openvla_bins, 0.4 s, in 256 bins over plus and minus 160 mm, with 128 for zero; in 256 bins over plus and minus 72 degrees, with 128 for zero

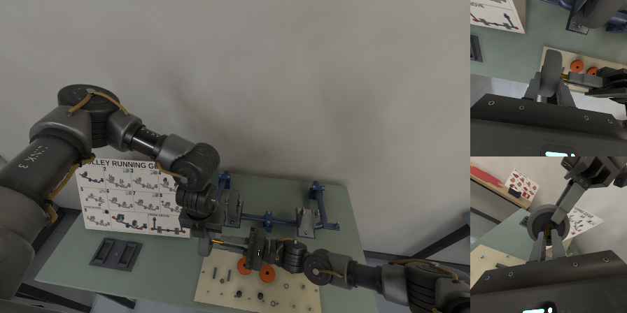R -34 261 654, -98 -15 11, 14 -99 -4, 13. L -86 229 635, 0 69 72, 99 12 -11, 30. Base. Camera 816, 0 -69 -73

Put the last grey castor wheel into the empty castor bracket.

127 127 128 128 128 125 0 128 128 128 128 128 128 0 128 128 128
